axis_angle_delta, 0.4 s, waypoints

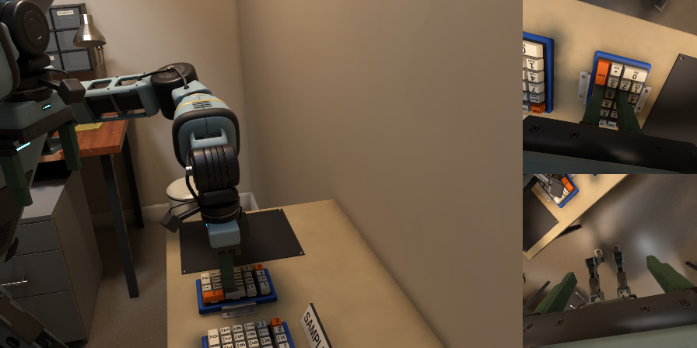R 351 -101 282, 0 0 -100, 0 -100 0, 110. L 562 19 46, 0 -1 -100, -40 92 -1, 22. Base. Camera 802 -652 546, -22 89 -40, 98 21 -6

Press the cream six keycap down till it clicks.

right position: 0.0 0.0 0.0
left position: 0.0 0.0 -0.2; rotation: -0.28 0.96 0.00 0.1; gripper: 0.8
base: 0.0 0.0 0.0
